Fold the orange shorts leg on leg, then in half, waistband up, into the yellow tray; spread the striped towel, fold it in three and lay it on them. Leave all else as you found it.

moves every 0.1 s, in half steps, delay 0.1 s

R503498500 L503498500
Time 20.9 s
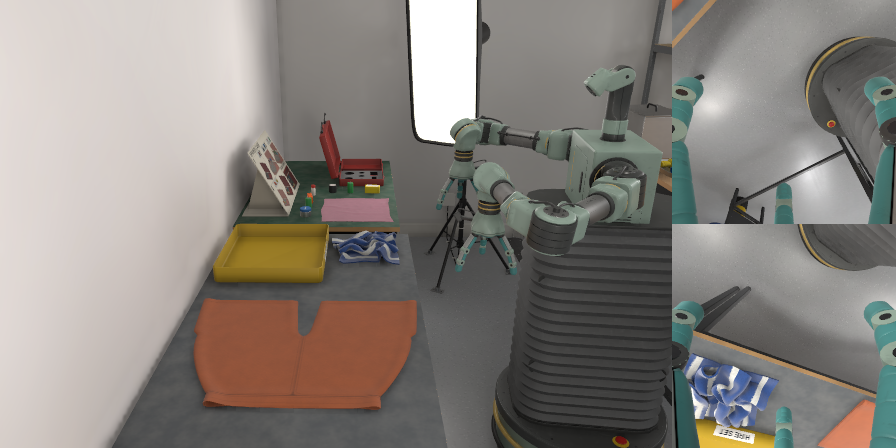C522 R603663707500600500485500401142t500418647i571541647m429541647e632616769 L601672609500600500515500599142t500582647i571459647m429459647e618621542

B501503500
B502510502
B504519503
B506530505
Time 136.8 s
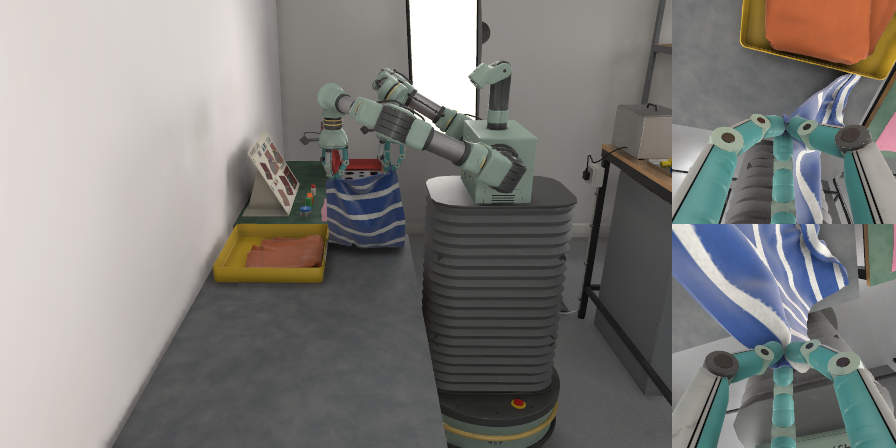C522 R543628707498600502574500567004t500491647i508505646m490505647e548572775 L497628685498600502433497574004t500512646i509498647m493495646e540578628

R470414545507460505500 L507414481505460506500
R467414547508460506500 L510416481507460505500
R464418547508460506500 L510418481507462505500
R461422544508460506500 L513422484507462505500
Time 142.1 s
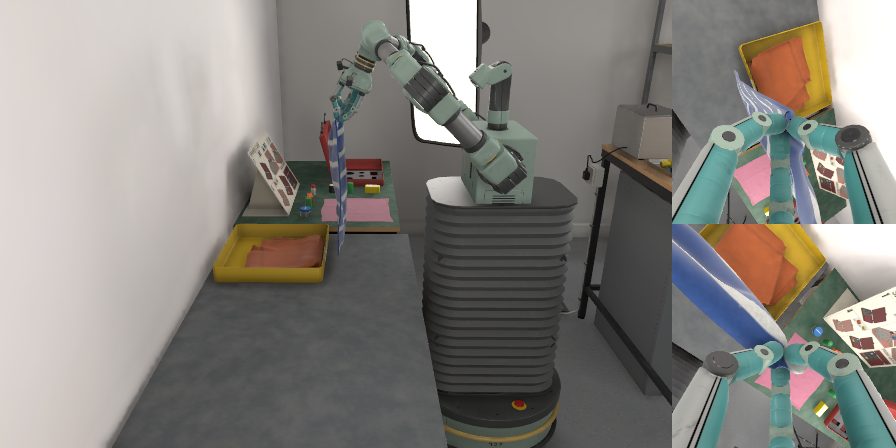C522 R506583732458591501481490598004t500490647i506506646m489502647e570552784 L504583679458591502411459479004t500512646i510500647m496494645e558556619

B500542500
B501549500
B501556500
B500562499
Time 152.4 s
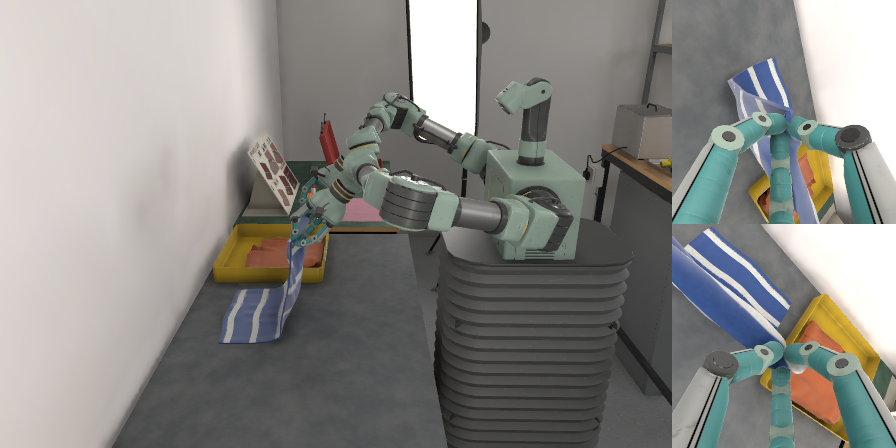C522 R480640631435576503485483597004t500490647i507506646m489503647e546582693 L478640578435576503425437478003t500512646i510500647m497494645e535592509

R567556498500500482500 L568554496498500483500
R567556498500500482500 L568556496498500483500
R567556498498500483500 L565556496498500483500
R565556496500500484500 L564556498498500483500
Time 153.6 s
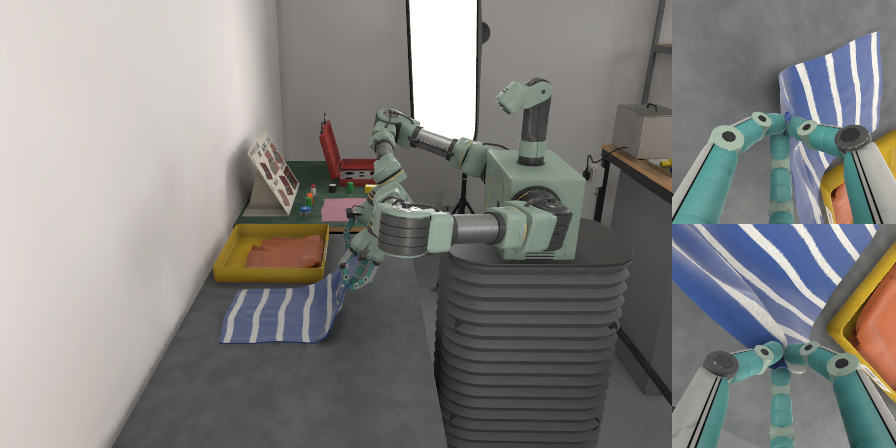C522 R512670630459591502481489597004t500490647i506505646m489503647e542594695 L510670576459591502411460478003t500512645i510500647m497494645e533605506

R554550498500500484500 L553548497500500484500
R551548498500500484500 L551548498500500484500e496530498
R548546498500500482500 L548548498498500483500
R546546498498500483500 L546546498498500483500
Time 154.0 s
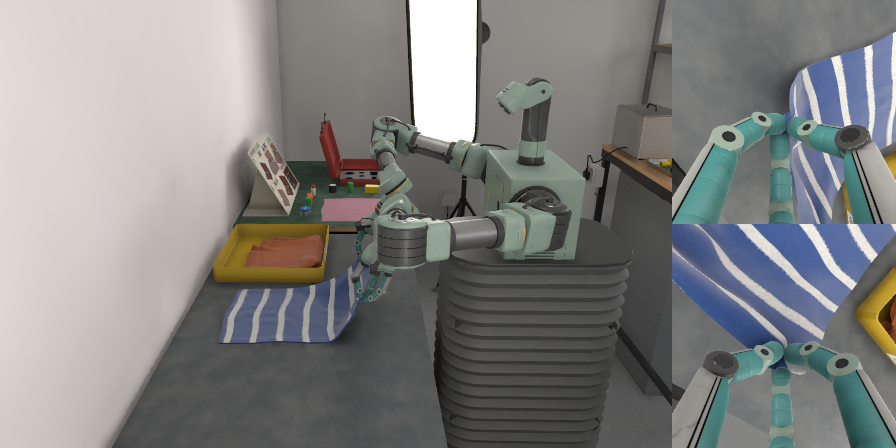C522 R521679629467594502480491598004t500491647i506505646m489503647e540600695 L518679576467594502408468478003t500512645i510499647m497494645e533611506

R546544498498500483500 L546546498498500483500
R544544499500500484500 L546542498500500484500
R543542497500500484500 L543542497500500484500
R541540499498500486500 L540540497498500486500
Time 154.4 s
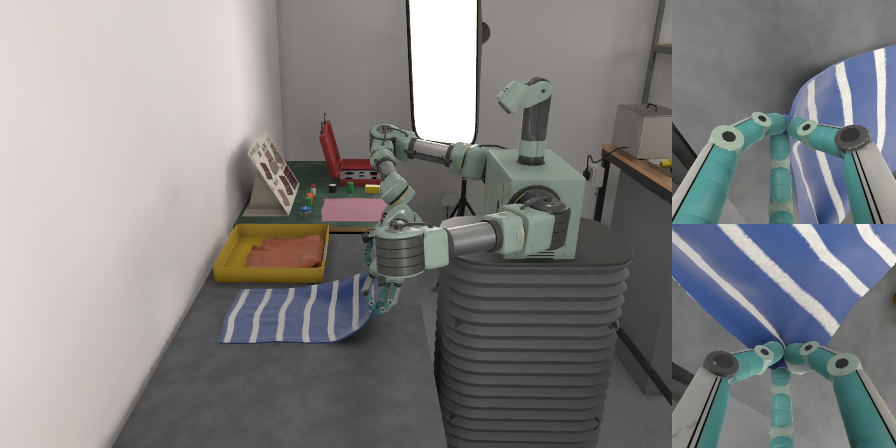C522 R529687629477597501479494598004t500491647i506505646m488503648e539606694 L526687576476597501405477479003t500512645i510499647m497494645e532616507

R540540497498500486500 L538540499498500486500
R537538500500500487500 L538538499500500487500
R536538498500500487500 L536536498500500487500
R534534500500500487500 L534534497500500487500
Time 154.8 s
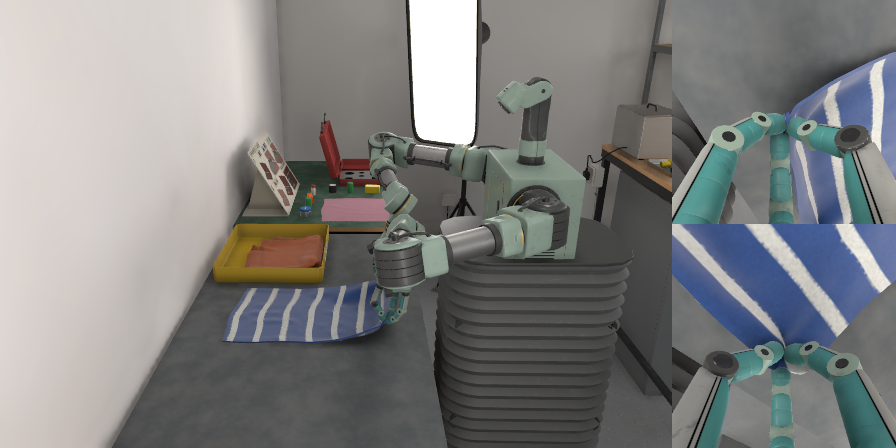C522 R535694629485599501479496598004t500491647i506505645m488503648e538612694 L533694576484599501403485479003t500512645i510499647m497494645e532622507

R533534498500500487500 L533534498500500487500
R531532499499500490500 L531532499501500489500
R530530498499500490500 L530530498499500490500
R528528499499500490500 L528528499499500490500
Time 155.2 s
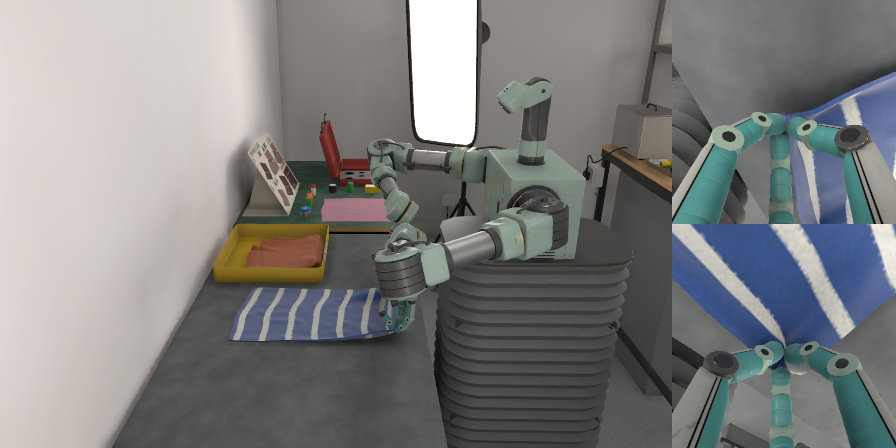C522 R541700628491600501479498598004t500491647i506505645m488503648e538618694 L538700575492600501403492479003t500511645i510499647m497494645e532628507

R526526499499500490500 L526526499499500490500
R518518500 L518518500
hold
hold
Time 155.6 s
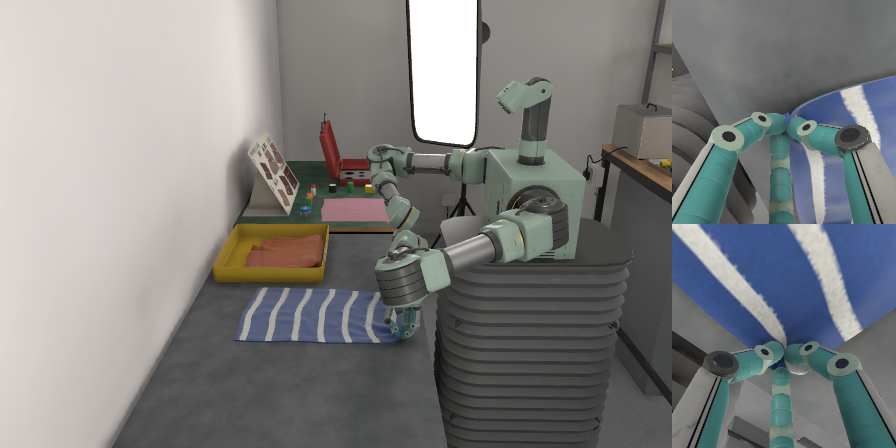C522 R545705628496600500479499598004t500491646i506505645m488503648e538622693 L542705575497600500402497479003t500511645i510499647m497494645e533632507

hold
Ri476484479 L502498499t500480488i469513476m522517479
R501498502t500512491i486490488m522491484 L503498497t500490493i480507486m512511488
R503498503t500491498i507502498m500504496 L502498496t500508499i502494496m491499498
R501498504t500478500i522511501m483513499 Lt500522501i518484499m475490501
Rt500476501i525513502m481515500 Lt500524502i521483500m472488502
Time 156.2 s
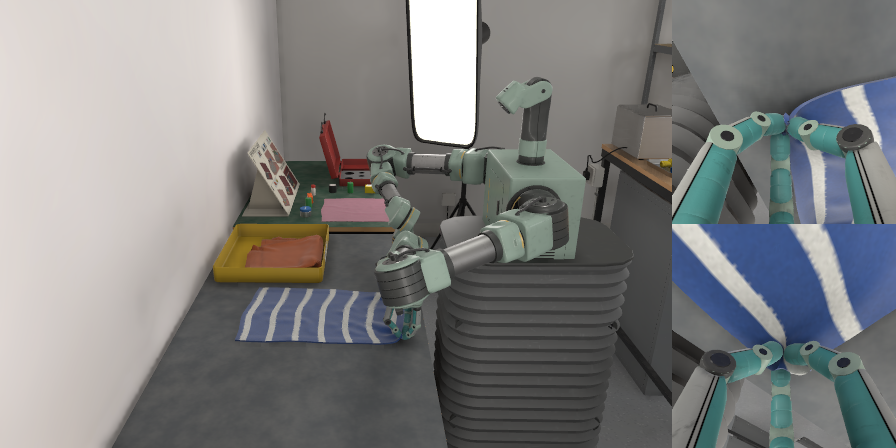C522 R545705628497600500479499598006t500489645i507505644m487504647e538623694 L542705575497600500402497479006t500513644i511499646m495493644e533633507

R501498504t500481501i520511502m482512501 L502498499i519487502
Rt500493500i509505501m492505500 L500498497t500505501i508495501m491495501
R503498503i502501500m498501500 L502498496m498499501
R503496503 Lt500499500
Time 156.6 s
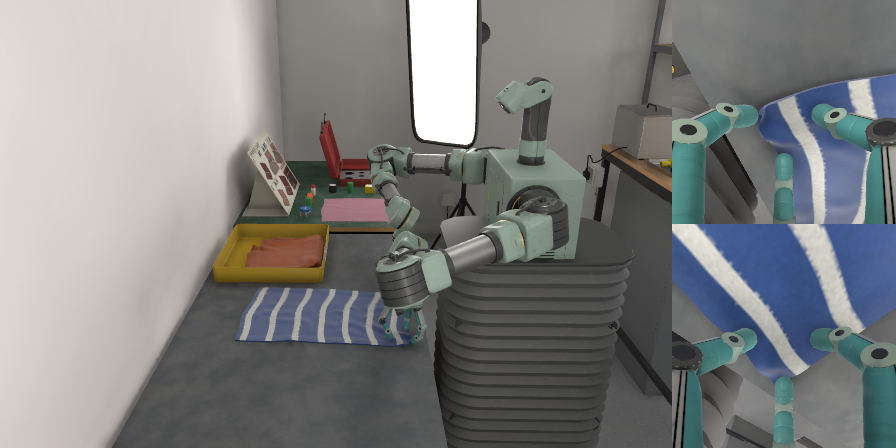C522 R545705629497600500479499598055t500464646i531518646m469518646e538623694 L542705574497600500402497479056t500536646i530482646m469482646e533632506

L503498497
R503498503
R503498503 L500498497m501500500
hold
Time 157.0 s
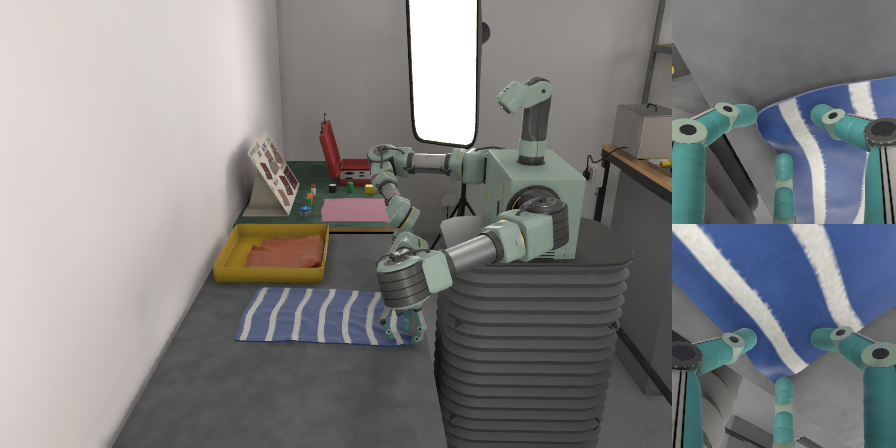C522 R545705629497600500479499598055t500464646i531518646m469518646e538622695 L542705574497600500402497479055t500535647i531482646m469482647e534632506

R503496503 L502496496
R501486504 L502486496
R500474506 L500474494
R500466506 L499464496
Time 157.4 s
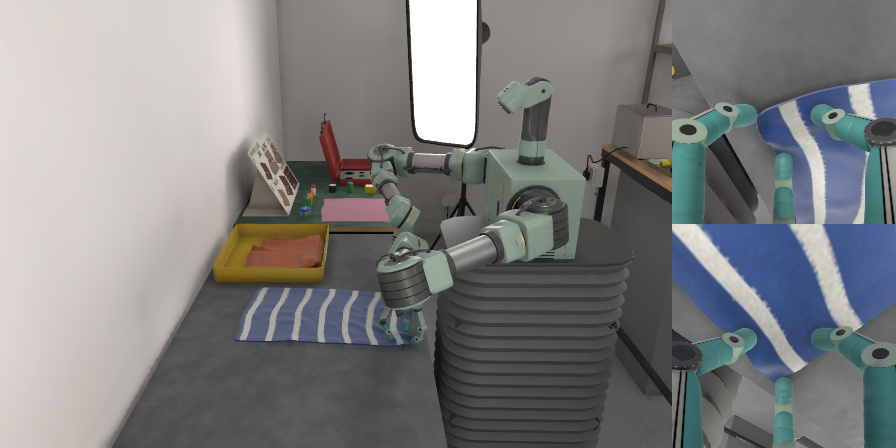C522 R545704630497600500479499598055t500464646i531518646m469518646e539622695 L542705573497600500402497479055t500535647i531482646m470482647e534632505

R500464506 L499462496
R500464506 L498462494
R500464506 L499466493
R500474503 L499474496
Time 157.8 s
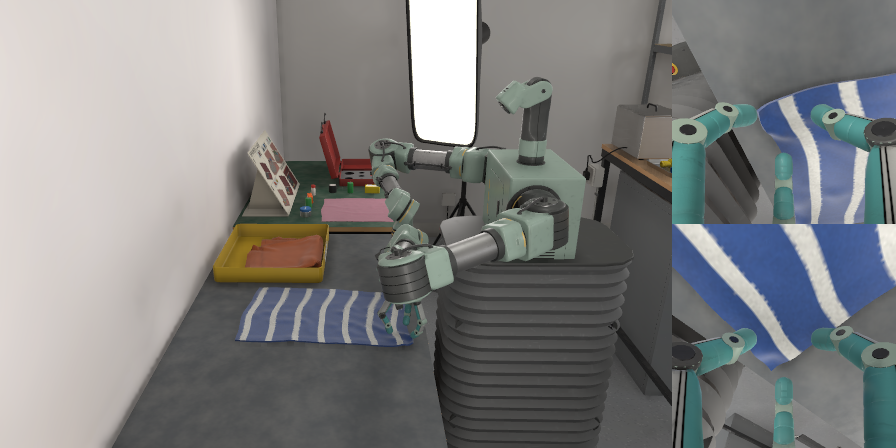C522 R544699631496600500478499598055t500464646i531518646m469518646e539618697 L542699572497600500402497479055t500535647i530482646m470482647e534628504

hold
hold
hold
hold
hold
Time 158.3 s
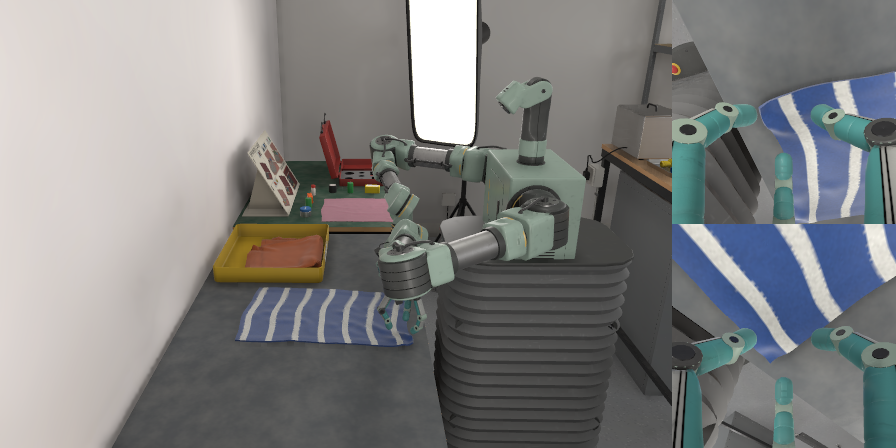C522 R544696631497600500479499598055t500464646i531518646m469518646e540616698 L541696572497600500402497479055t500535647i530482646m470482647e534626503

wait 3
R509504498t500501500i498499500m502499500 L502502509t500498500i498501500m503502499
R516510497500500497500t500509498i489493497m512493497 L503508516499500498500t500493498i492505498m509506497
R524516495t500502500i497498500m503498500 L504516523500500497500t500498499i498502499m503502499
R524522495500500494500t500509498i488493496m512493496 L504522526499500496500t500493499i492505498m508505498
R520528496t500497501i504503501m495503501 L503528519t500502501i503498501m496498501
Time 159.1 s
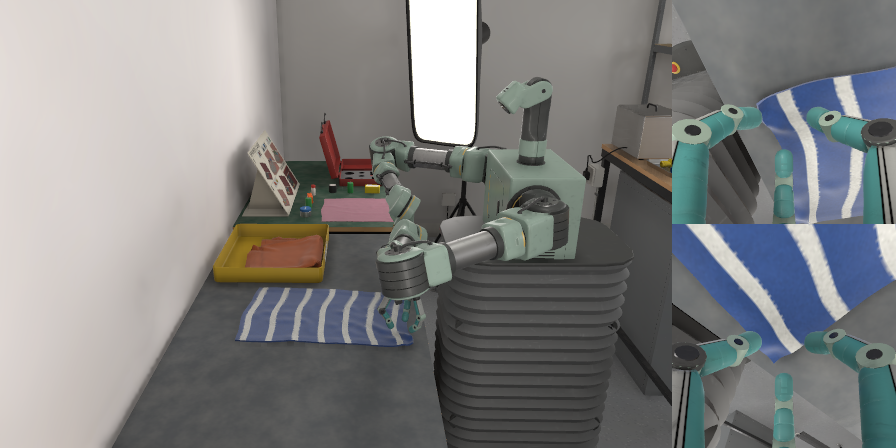C522 R546697631498600500478499598041t500470645i525514645m476514645e539617697 L541697574497600500402498479044t500531645i526485645m475486645e533627506

R511532498i505503502 L502530511500500497500e496518517
R506534500 L501534504
R503534500m497502501 L504534502
R503532500 L503532500
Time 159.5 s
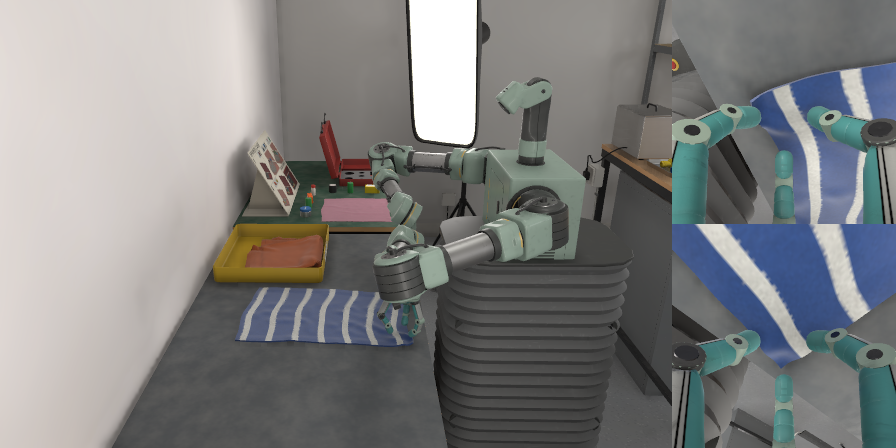C522 R548703630499600500478500598048t500467646i528516646m472516646e539622696 L541703576499600500402499479048t500532646i528484646m472484646e532631509

R502528499 L503528500
R503518500 L502518499
hold
Rt500500501
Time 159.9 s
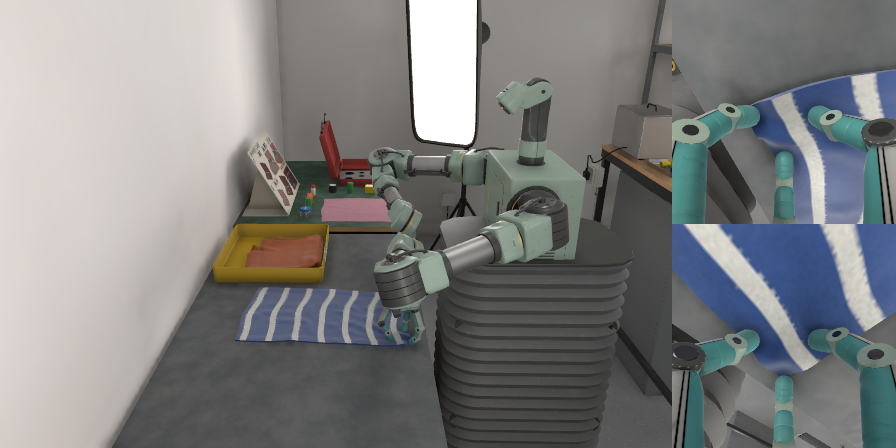C522 R548708630499600500479499598050t500467646i528517647m471517646e539625695 L542708577500600500402500479049t500533646i529484646m472484646e532634509

Li500500501m499499501
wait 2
Rt500505500i496497500m504498500 Lt500496501i496502501m503501501
Li496502500
Rt500505500m504498500 Lt500495500i496503500m504502500
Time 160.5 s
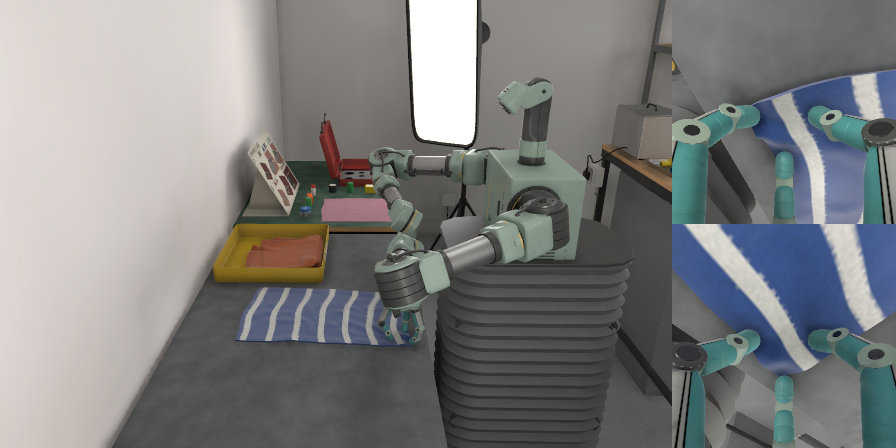C522 R548708630499600500479500598048t500468647i528516647m472516646e539625695 L542708576500600500402500479049t500532646i528484647m472484646e532634509

Rt500505500i496498500m504498500 Lt500494500i495503500m505502500
Rt500505500i496498500m503498500 Lt500494500
Rt500505500i496498500m503498500 Lt500494500i496502500m504502500
Rt500505500i496497500m503498500 Lt500494500i496502500m504502500
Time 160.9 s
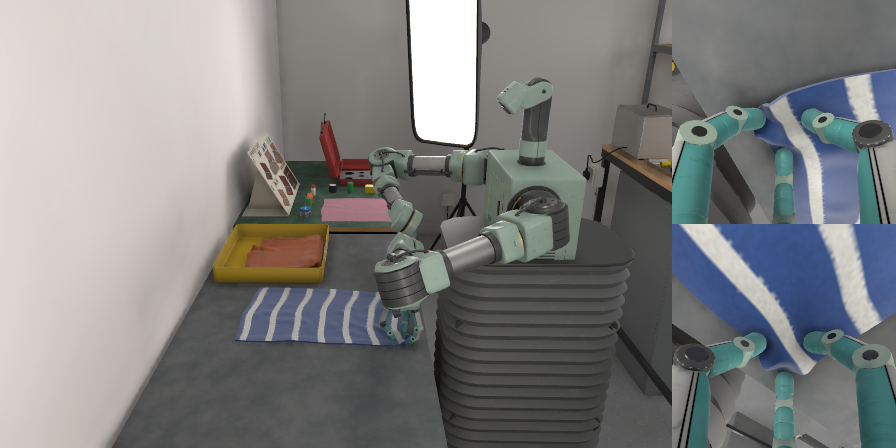C522 R548708630499600500478500598038t500474647i524514646m477514646e539626695 L542708577499600500402499479038t500526647i523487647m475486647e532634509

Rt500503500i496497500m503498500 Lt500494500i496502500m505503500
Rt500500499i496497500m503498500 Lt500494500i496502500
Ri496498500m503498500 Lt500494499i496502500m501500499
Ri496498500m503498501 Lt500494499i496502500
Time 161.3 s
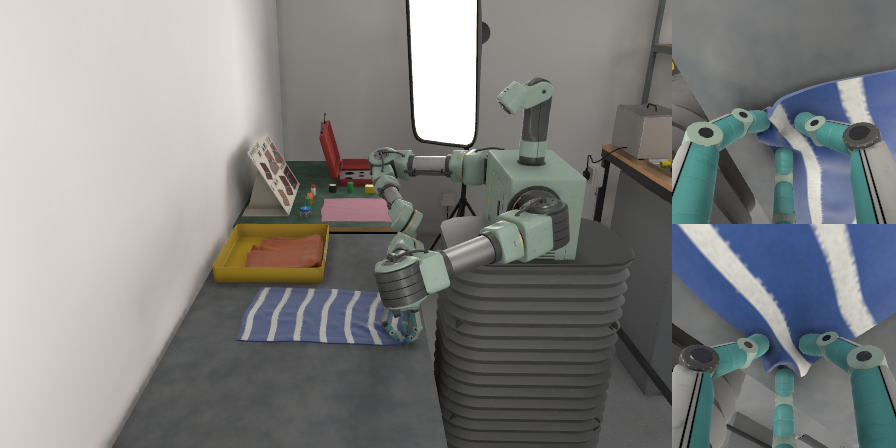C522 R548708630499600500478500598031t500476647i520512646m480512646e539626695 L542707577499600501402499479029t500519647i519489646m477487647e532634509

Ri496498500m503498500 Lt500495500i496502500
R503502500t500499500i496498500m504498500 Lt500495500i496502500m500500501
Ri496498500m504498500 Lt500495500i496502500m499500500
Ri496498500m504498500 Lt500495500i496503500
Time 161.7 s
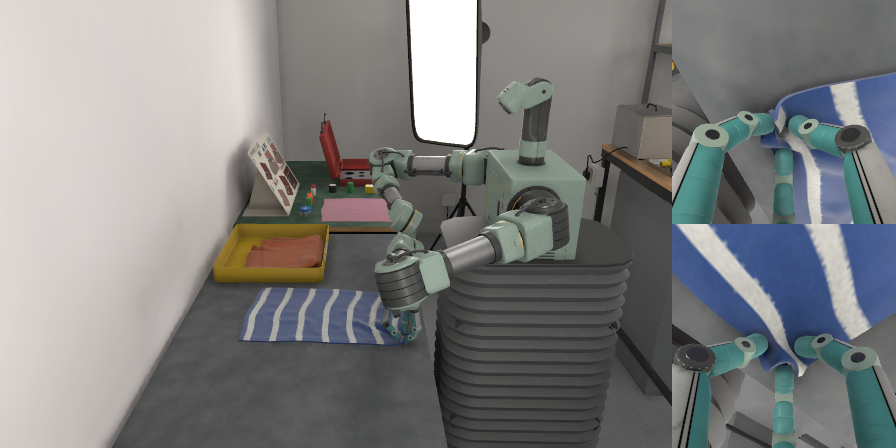C522 R548708630499600500478500598026t500475646i517509646m484510646e539626695 L541708577499600501402499479023t500513647i515491646m476486646e533634509

Rm504498500 Lt500495500i496503500
Ri496498500m504498500 Lt500499499i496503500
Rm504498500 Lt500500499i496503500m499500500
Ri496498500m504498500 Li496504499
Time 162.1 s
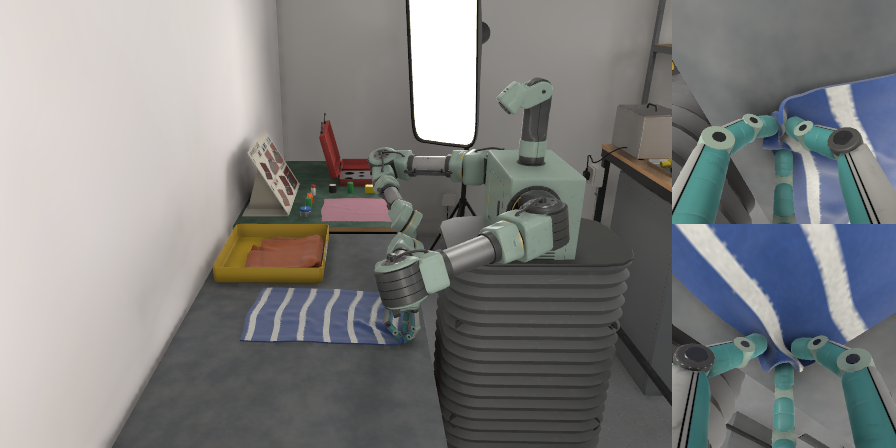C522 R548708630499600500479500598021t500474646i514508646m488507646e539625695 L541707576499600500402499479019t500510647i511492647m475486646e533634509

Rt500499501i499500500m504498500 L503504500i498503500
Rm504498500 Lt500491496i490507494m510505497
Rm504498500 Lt500483490i480513485m521512490
Rm505498500 Lt500476485i473517477m528516484
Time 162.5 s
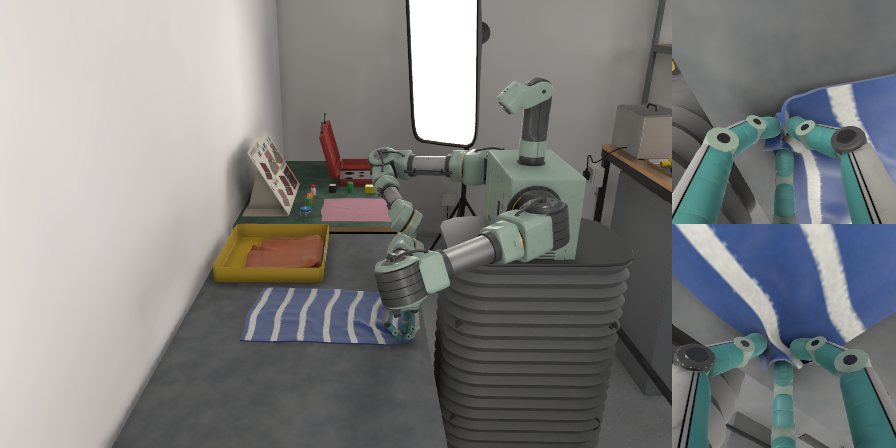C522 R548708630499600500479499598018t500474646i513508647m491505647e539625695 L542708577499600500402499479017t500510647i509494647m476487646e532634509

Rm505498500 Lm522513487
Rm505498500 Li475517479m517510490
Rt500506498i493496497m507497496
Rt500515494i482490489m517491487
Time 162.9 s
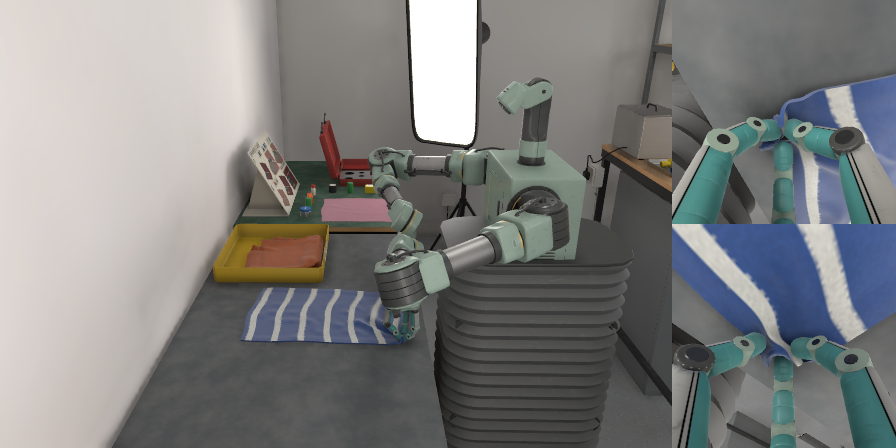C522 R549708630499600500479500598016t500473647i514507647m494503648e539625695 L542708577499600500402499479006t500508645i507493645m487492642e532634509

Rt500523490i472485481m526486478 Li474517479
Rt500520490i471486479m528486476
Rm527488478
Rt500517491i472488481
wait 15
R504492502 L504494499
R506484500 L507486499
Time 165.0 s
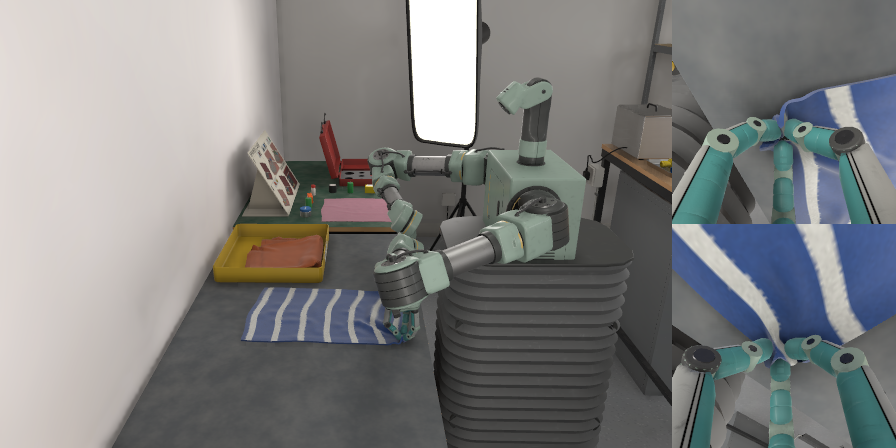C522 R548708630499600500478500598007t500482644i512503645m496498645e539626695 L542708577499600500402499479006t500508645i507493645m487492642e532634509

R506472500500500497500 L509474498
R506464500 L510466499
R506458500 L510458499499500498500
R508456501 L511456498
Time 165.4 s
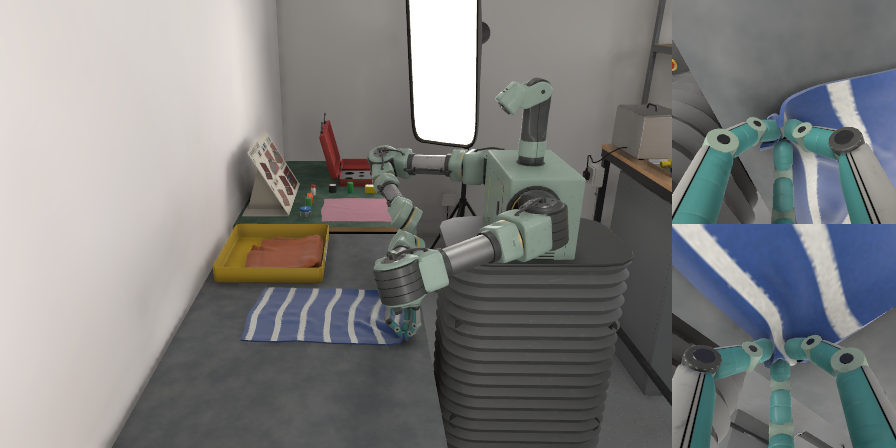C522 R549705630500600500478500598007t500482644i511503645m496498645e539623696 L542705576499600500402499479006t500507645i507493645m487492642e532632509

R507452499 L510452499
R507448499 L510450496
R504446499 L510446496
R504446499 L509444498
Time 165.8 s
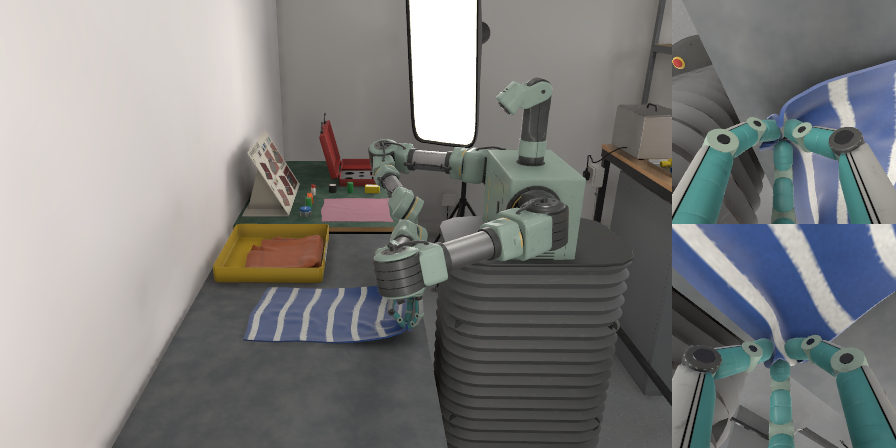C522 R550697630500600500478500598007t500482644i511503645m496498645e539618696 L544697576500600500402500479006t500507645i507493645m487492642e532628509

R503446500 L509444498
R504446499 L509446498
R504446499 L509448498
R503450497 L509450498
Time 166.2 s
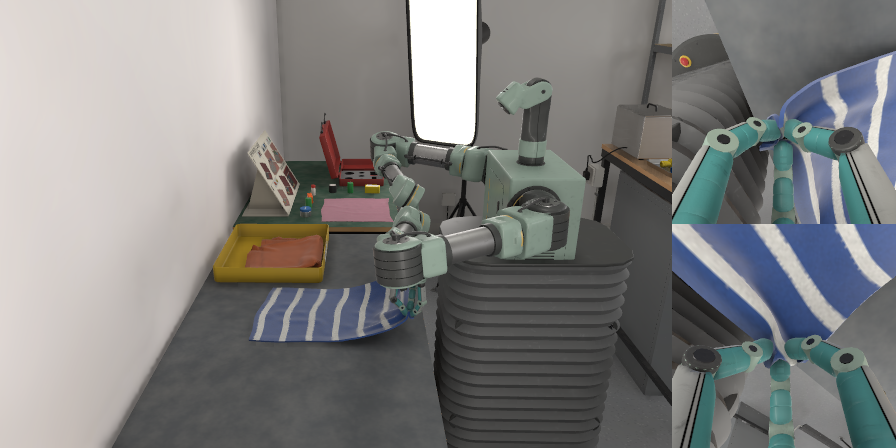C522 R550688630500600500478500598007t500482644i511503645m496498645e540611697 L545688576500600500402500479006t500507645i507493645m487491642e531622508

R503454497 L506454498
R503458497 L506458498
R503462497 L503462497
R502468499 L503468497m517511489
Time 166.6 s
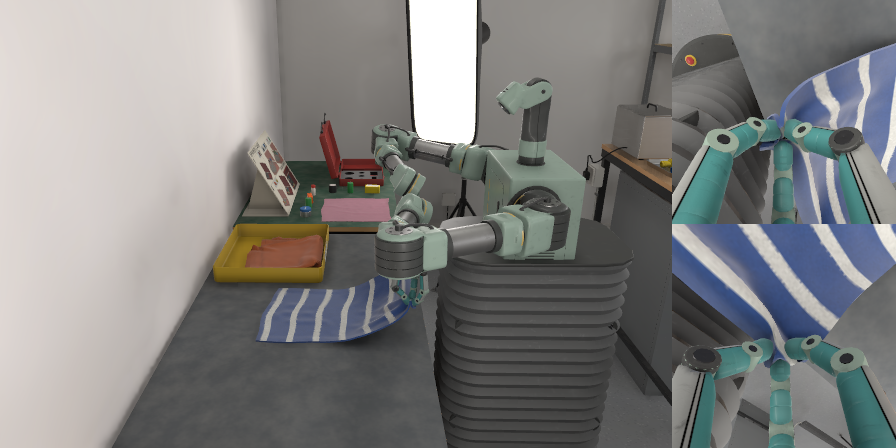C522 R550680630500600500478500598007t500482644i511503645m496498645e540606697 L546680575500600500402500479006t500507645i507493645m487491642e532617508

R502478499 L503478497
L503488500
hold
hold
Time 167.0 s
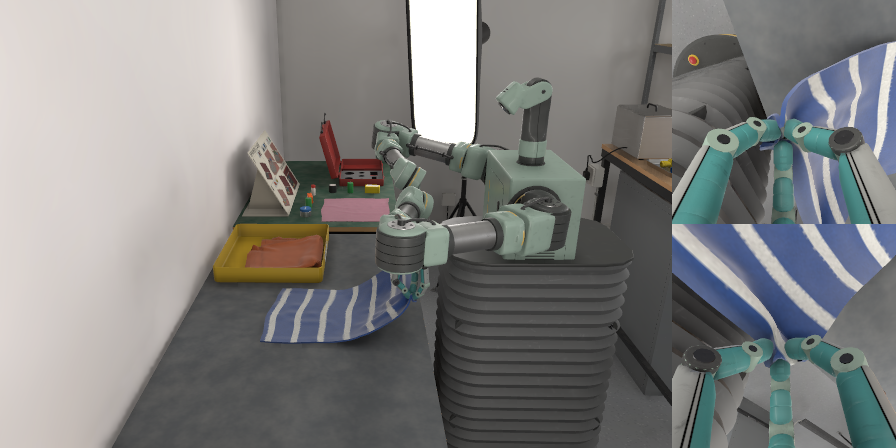C522 R550676629501600500478500598007t500482644i511503645m496498645e541603697 L546676575500600500402500479006t500507645i507493645m487492642e532614507

hold
R504492502 L506486500
R506484500 L508476501
R507478502 L511464501
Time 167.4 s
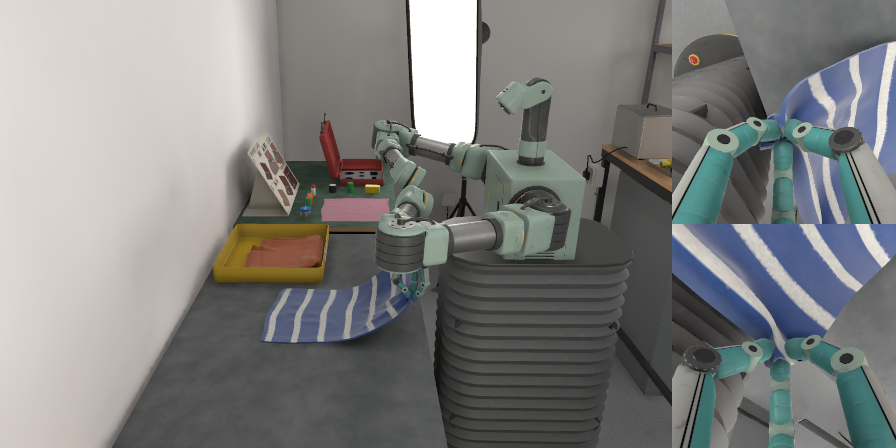C522 R550676630501600500478500598007t500482644i511503645m496498645e541603697 L547675575500600500402500479006t500507645i507493645m487492642e532614507

R507476502 L511462501
R505478503500502500500 L511462501
R504478502 L511464501
R503480503 L510466502
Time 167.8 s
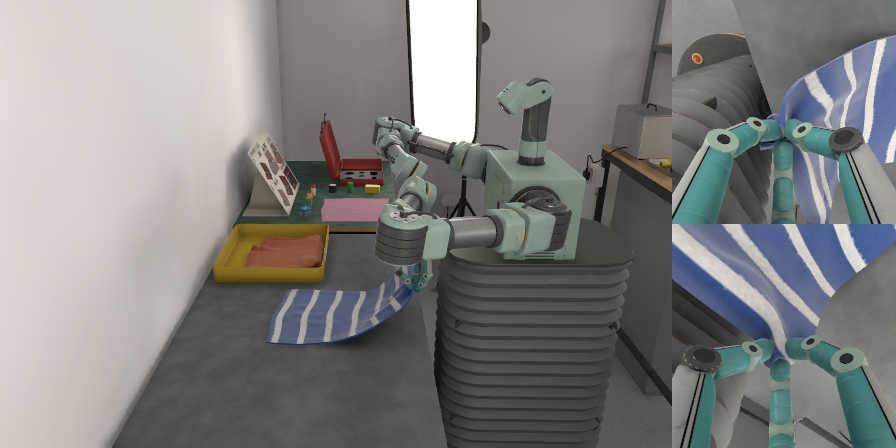C522 R551672630501600500479500598007t500482644i511502645m496498645e542601698 L548669575500600500402500479006t500507645i507493645m487492642e532610508

R503482503 L507468502
R503486503 L505476503
R503490503 L503482503
R498496504499500498500 L498494504500500497500
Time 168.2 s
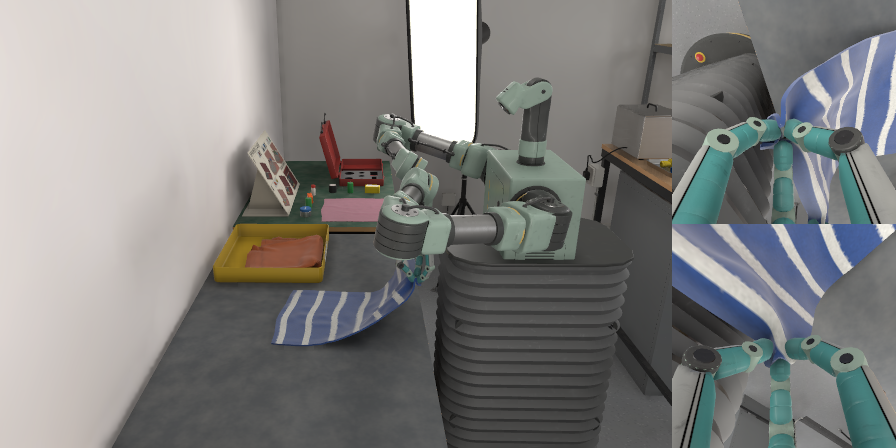C522 R551669630501600500479500598007t500482644i512502645m496498645e543599698 L549665576500600500402500479006t500507645i507493645m487492642e532606508

R493502504499500496500 L493504504500500494500
R485510505500500494500 L485518505499498493500
R480518504500500494500 L477526504499498493500
R473524505499500493500 L470534505499500493500
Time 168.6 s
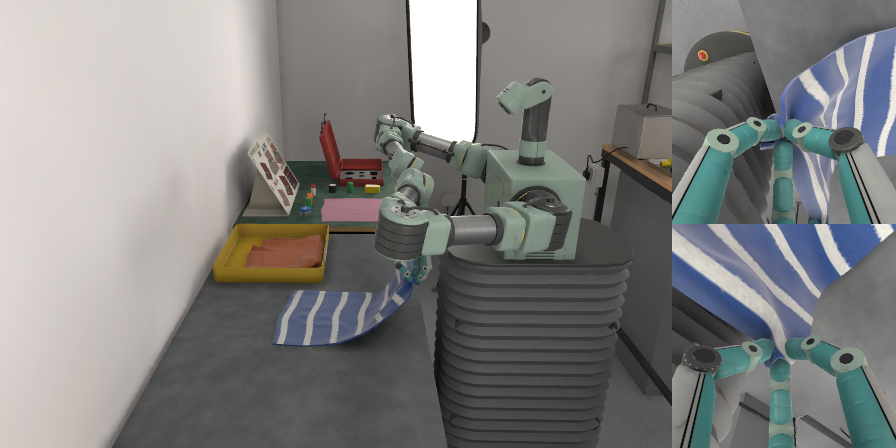C522 R550670631503600500479501598007t500482644i511502645m496498645e543599700 L547666577503600499402503478006t500507645i507493645m487492642e532607509

R466528506499500493500 L464540504502500493500
R461528507499500493500 L461542504501500492500
R460530506501500492500 L460544506501500492500
R460528506501500492500 L460540506499500493500
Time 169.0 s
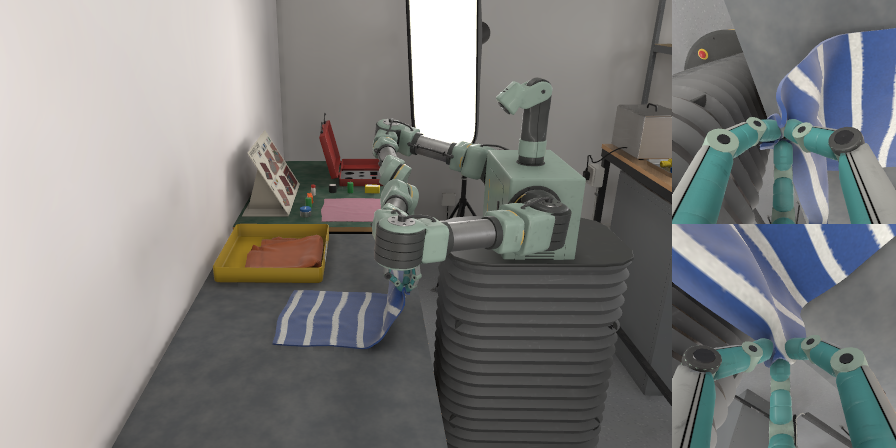C522 R544675632508600499479502598007t500482644i511502645m496498645e543603701 L541673578508600500403508478006t500507645i507493645m487492642e532612508

R460526506499500490500 L460536506499500490500
R461524507498500489500 L460530506499500490500t500479487
R461522507500500487500 L460526506500500487500
R458522507500500487500 L460526506500500487500
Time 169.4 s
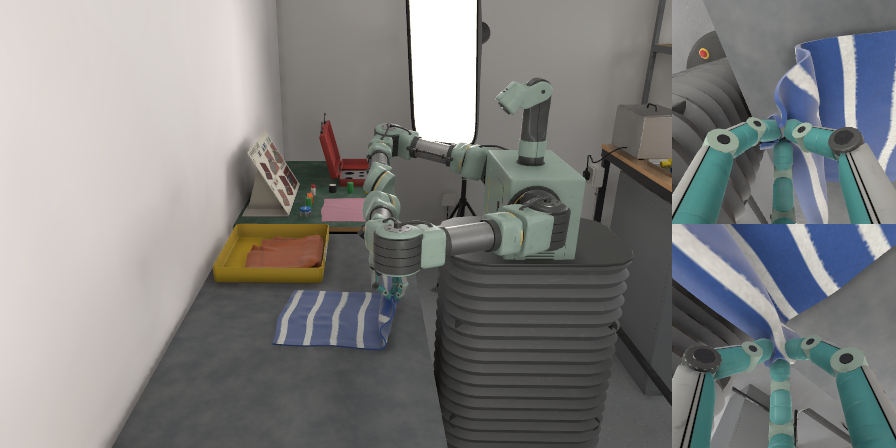C522 R537680633514599499480504598007t500482644i511502645m496498645e542606701 L534680579514599499403514479006t500507645i507493646m487491642e531616509

R458522507500500487500 L460524506500500487500i474518478
R460522506498500486500 L460524506500500487500
R461522504498500486500 L461524504500500487500
R464522504500500487500t500517491 L463526506500500487500
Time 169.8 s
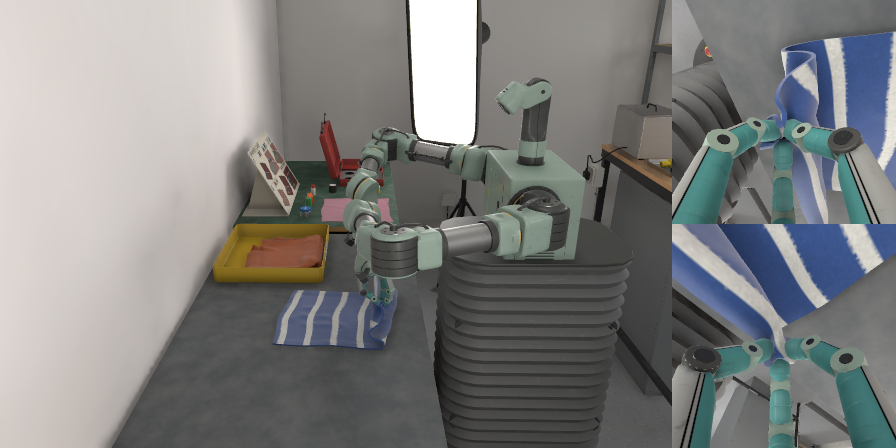C522 R530684634523597499480506598007t500482644i511502645m496498645e541609699 L527684580523597499405522479006t500507645i507493646m487491642e530619512

R464524504500500487500 L464526504500500487500
R469526503501500489500 L469526503500498487500
R469526503499500490500 L470526502500498487500
R473526502499500490500 L473528502499500490500
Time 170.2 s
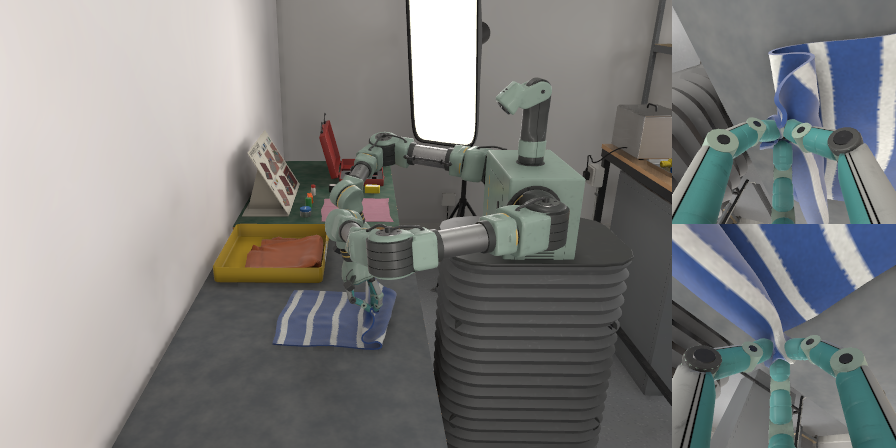C522 R524689635530595498481508598007t500482644i511502645m496498645e539612695 L521689580531595499407530478006t500507645i507493646m487491643e528621516

R473526502499500490500 L473528502499500490500
R476526502499500490500 L476528502501500492500
R479526503501500492500 L477526501501500492500
R480526501499500493500 L480524501499500493500
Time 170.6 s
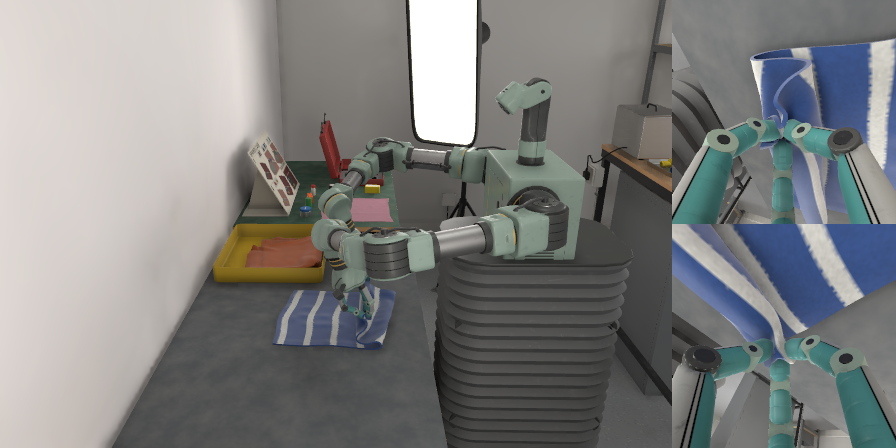C522 R519694635536593498481510598007t500482644i511502645m495498645e537616691 L516694581537593499409535478006t500507645i507493646m487491643e527624520

R480524501499500493500 L482524500499500493500
R483524502499500493500 L483522502499500493500
R486522502499500493500 L484522500499500493500
R487520500500500494500 L486520502499500493500
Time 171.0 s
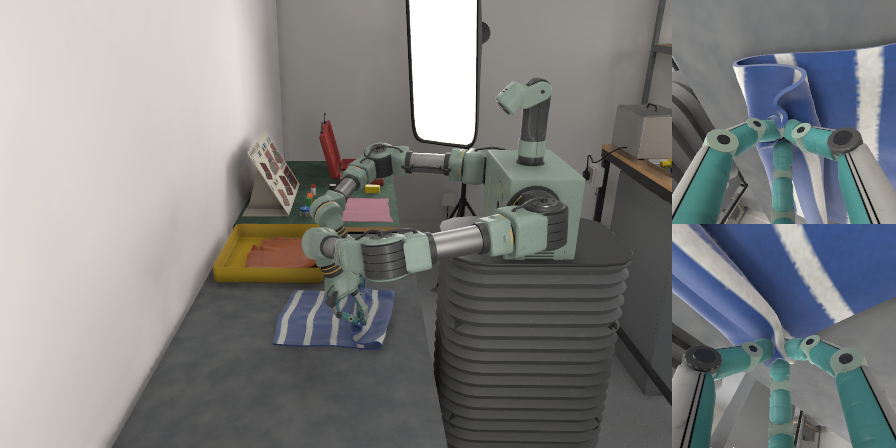C522 R515698635541591498482511598007t500482644i511502645m495498645e535619688 L513699581541591498411540478006t500507645i507493646m487491643e526627524

R487516500500500494500 L490518501
R493512501 L494510500500500497500
hold
hold
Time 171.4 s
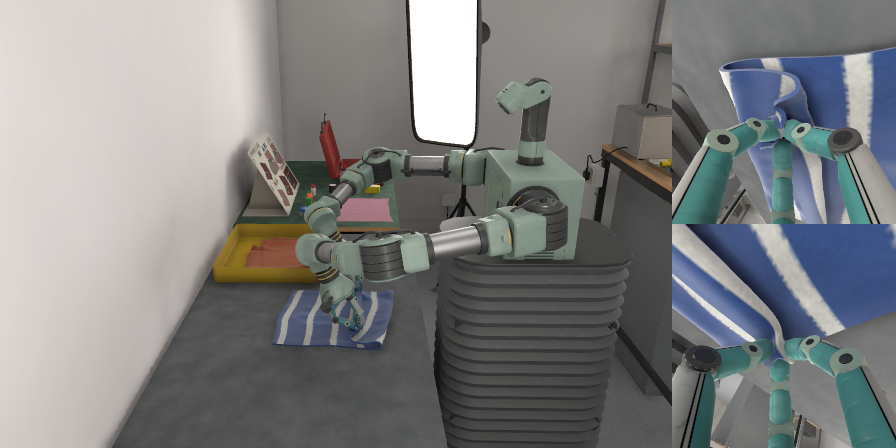C522 R513702635544590498482511598007t500482644i511502645m495498645e534622684 L511702581544590498412542478006t500506645i507493646m487491643e526629527

Lt500479487
hold
hold
Lm517512488
L502498499
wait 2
R507490499 L506490498
R510484499 L511484498
R514478498 L519474497
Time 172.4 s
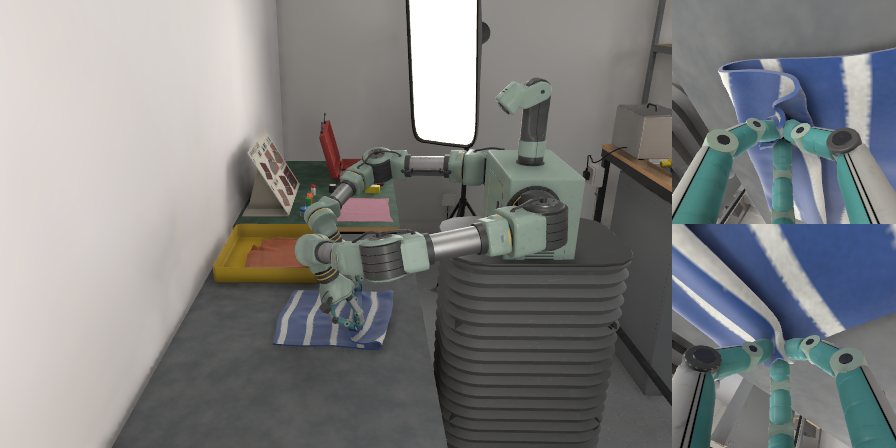C522 R513701635543590498482511598007t500482644i511502645m495498645e534622684 L511701581544590498412542478006t500506645i507492646m487491643e526629527

R517476498500498503500 L523472496498500501500
R523474499 L526470496500500503500
R524474498 L527470498
R527474498501500502500 L530470498500500503500
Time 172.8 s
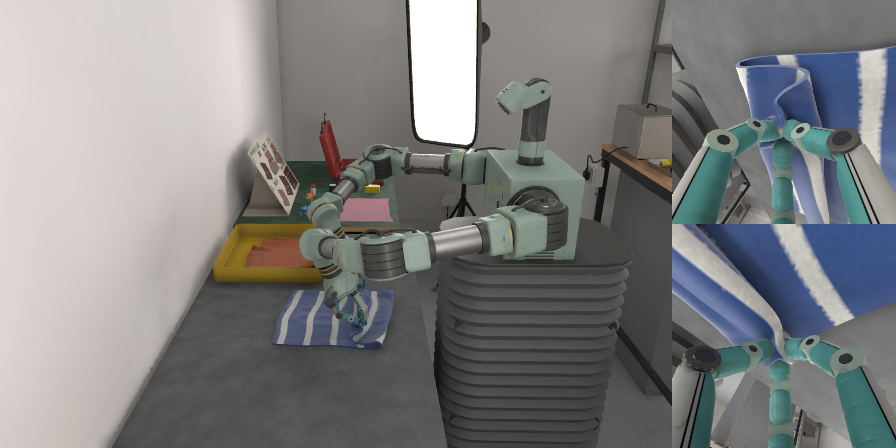C522 R516698635542591498481511598007t500482644i511502645m495498645e534620686 L514697581543590498412541478006t500506645i507492646m487491643e526627525

R530476498500500503500 L534470497500500503500
R537476497501500504500 L541472496500500503500
R541476496501500504500 L549474495501500504500
R544478496501500504500 L551476495501500504500
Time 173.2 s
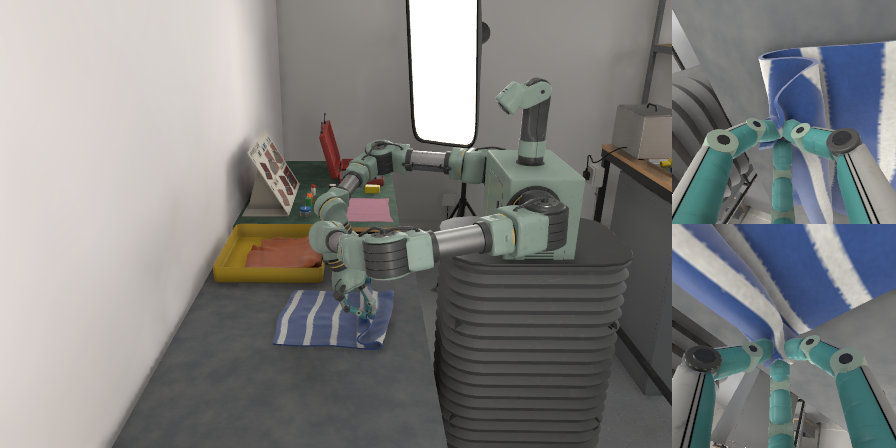C522 R521694635541591498481511598007t500482644i511502645m495498645e536617690 L519693580541591498411540478006t500506645i507492646m487491643e527624520

R540482497501500504500 L547480496501500504500
R528490499498500501500 L533490498
R513498500499500498500 L516498500500500497500
R498508501499500493500 L502510499499500493500
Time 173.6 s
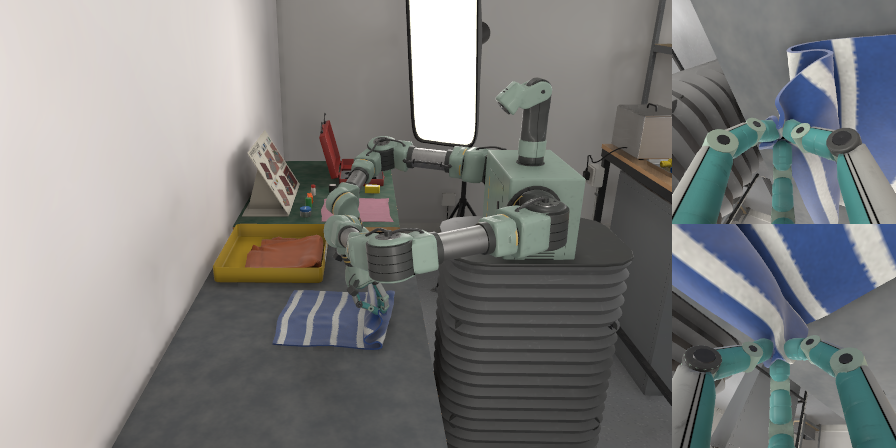C522 R527691634539592499480510598007t500482644i511502645m495498645e538615693 L527690580538592498410537478006t500506645i507492646m487491643e528623516

R490516501501500492500 L492518499498500491500
R482522500501500492500 L484526500498500491500
R476526500499500493500 L479532500499500493500
R472530501499500493500 L474536501499500493500
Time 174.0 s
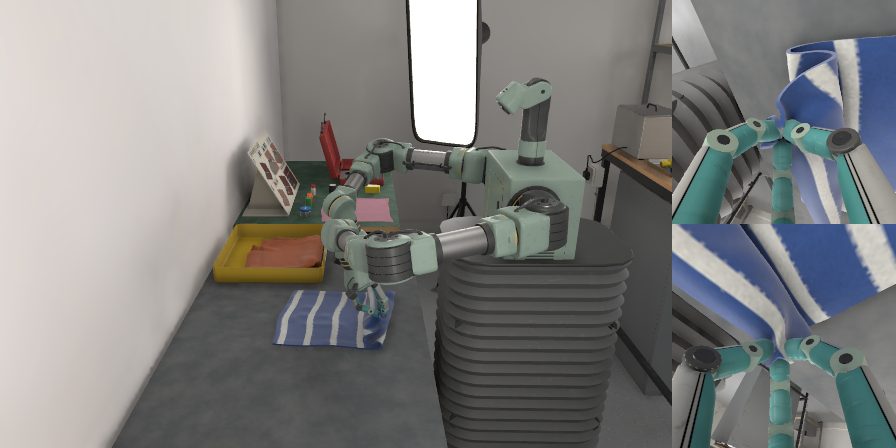C522 R526694634542591498481511598007t500482644i511502645m495498645e537617692 L526693580542591498411541478006t500506645i507492646m487491643e528625518

R470532502499500493500 L472536501500500494500
R467532502500500494500 L469536501500500494500
R469528503 L470532499500500494500
R480518501500500497500 L479522500
